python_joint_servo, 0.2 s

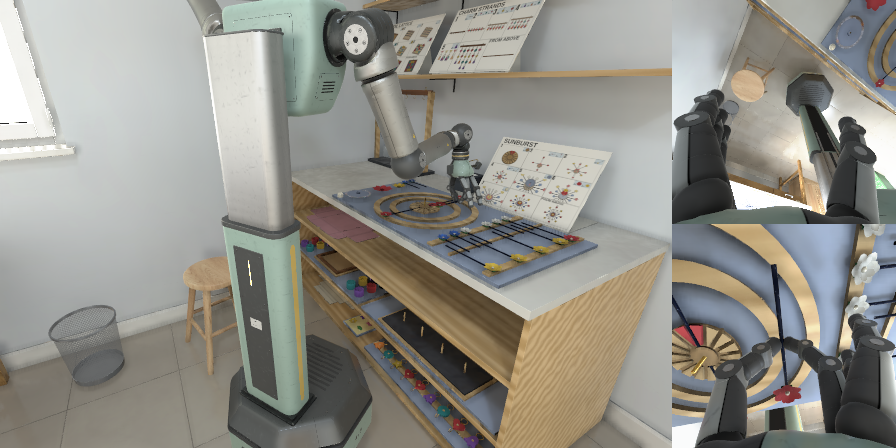R joints 12 15 1 87 33 -106 84, 503 -406 888, -6 -10 -99, -50 -86 12, 0, tips 0 -12 145, 23 78 145, 0 6 146, -23 78 145. L joints 161 52 -139 121 -84 39 -127, 411 330 1315, 0 0 -100, 0 -100 0, 126, tips 0 76 145, 23 -74 147, 0 -74 147, -23 -74 147. Torso joints 888. Base. Camera -786 -691 1308, 78 50 -38, 54 -84 -2
right.servo_j([0.213, 0.258, 0.017, 1.522, 0.573, -1.842, 1.459])
right.gripper.move(0.000)
right.move_thumb(0.000, -0.012, 0.145)
right.move_index(0.023, 0.078, 0.145)
right.move_middle(0.000, 0.006, 0.146)
right.move_ring(-0.023, 0.078, 0.145)
left.servo_j([2.816, 0.908, -2.421, 2.114, -1.462, 0.680, -2.212])
left.gripper.move(0.126)
left.move_thumb(0.000, 0.076, 0.145)
left.move_index(0.023, -0.074, 0.147)
left.move_middle(0.000, -0.074, 0.147)
left.move_ring(-0.023, -0.074, 0.147)
torso.move(0.888)
base.move(0.000, 0.000, 0.000)

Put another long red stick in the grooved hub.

right.servo_j([0.298, 0.230, -0.128, 1.450, 0.667, -1.892, 1.901])
right.move_thumb(0.000, -0.006, 0.142)
right.move_middle(0.000, -0.004, 0.143)
left.servo_j([2.818, 0.909, -2.421, 2.115, -1.463, 0.681, -2.213])
